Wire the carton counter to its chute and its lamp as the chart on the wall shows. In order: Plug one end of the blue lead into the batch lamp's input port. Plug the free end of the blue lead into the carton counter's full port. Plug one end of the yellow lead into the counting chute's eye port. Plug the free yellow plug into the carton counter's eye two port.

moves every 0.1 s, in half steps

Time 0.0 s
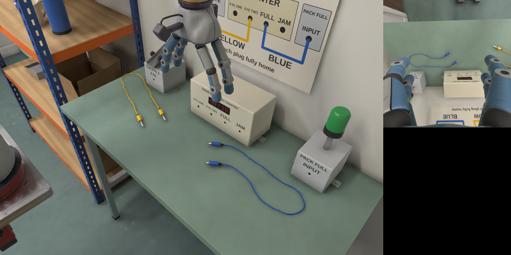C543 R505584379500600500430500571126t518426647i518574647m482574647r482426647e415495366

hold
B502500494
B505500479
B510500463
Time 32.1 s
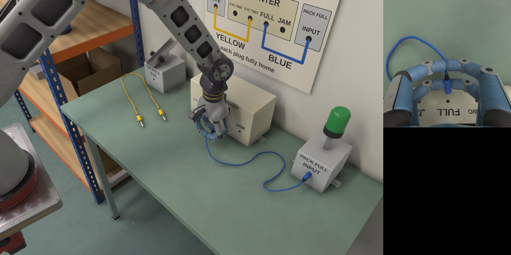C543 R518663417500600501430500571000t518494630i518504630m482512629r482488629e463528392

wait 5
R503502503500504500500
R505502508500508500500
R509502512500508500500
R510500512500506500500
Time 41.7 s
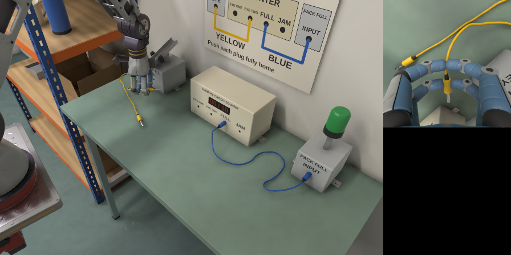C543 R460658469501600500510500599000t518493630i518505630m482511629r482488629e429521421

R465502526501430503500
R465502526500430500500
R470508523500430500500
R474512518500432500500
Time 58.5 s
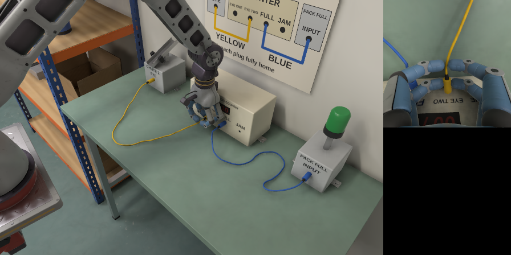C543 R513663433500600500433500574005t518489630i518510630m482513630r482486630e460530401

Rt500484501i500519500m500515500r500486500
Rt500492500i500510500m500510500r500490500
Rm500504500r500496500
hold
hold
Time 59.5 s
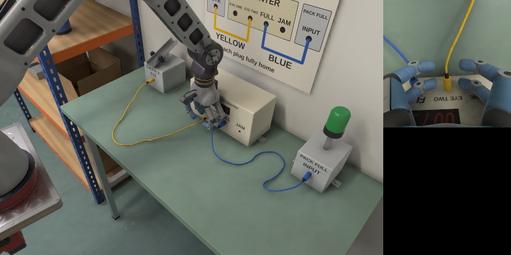C543 R513662433500600500433500574036t518474630i518526630m482526630r482474630e459529401

R489466490t500491503i500509503m500509503r500491503
R480454480t500490508i500511508m500511508r500489508
R470448470t500489512i500508511m500511512r500489512
R462446463t500491512i500511513m500508512r500492512
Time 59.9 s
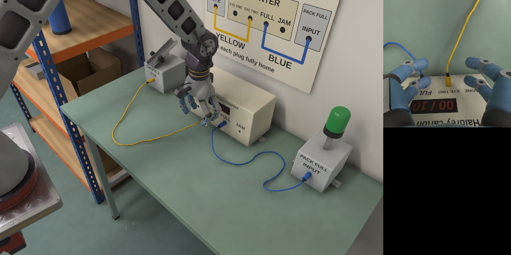C543 R509653429500600500433500574059t518462639i518538638m482538638r482462638e453521396

R458444459t500491508i500511509m500509508r500490508
R456444456t500491504i500512505m500511504r500489504
R456444456t500489501i500511502m500512502r500488502
R458446457t500489500i500510501m500511501r500489501
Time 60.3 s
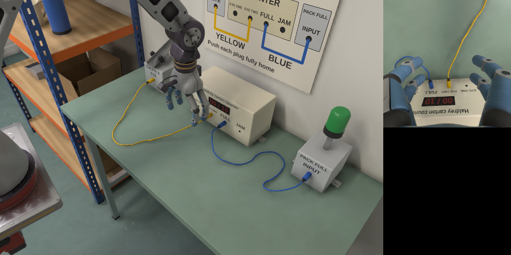C543 R498640419501600500433500574089t518448647i518553647m482553647r482447647e443510388

R461450460t500492500i500506500m500507500r500493500
R467458469
R475470476
R487482484
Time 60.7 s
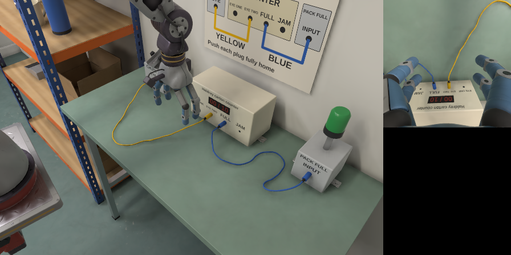C543 R492632413500600500433500574099t518442647i518557647m482558647r482442647e433502382

R494492493
R498496499
hold
hold
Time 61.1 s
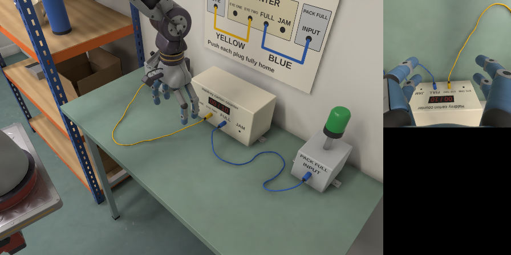C543 R491631412500600500433500574099t518442647i518557647m482558647r482442647e432501381

hold
hold
hold
hold
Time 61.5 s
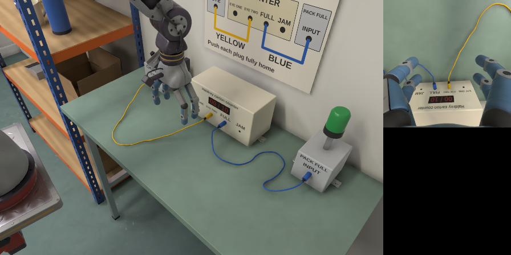C543 R491631412500600500433500574099t518442647i518557647m482558647r482442647e432502381

hold
hold
hold
hold
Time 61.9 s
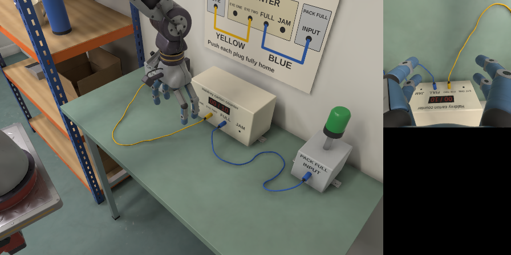C543 R491631412500600500433500574099t518442647i518557647m482558647r482442647e432502381

done
